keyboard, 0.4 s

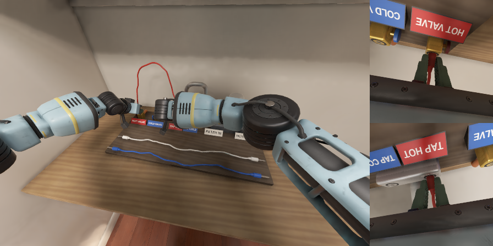R -43 397 513, 15 67 73, -98 0 20, 14. L -253 397 558, 16 67 72, -98 1 21, 14. Base. Head -3 41. Camera 479, 0 66 75, 100 0 0

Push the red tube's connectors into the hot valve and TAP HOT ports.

R> r3 w1 k2 x14 L> r2 k2 x14
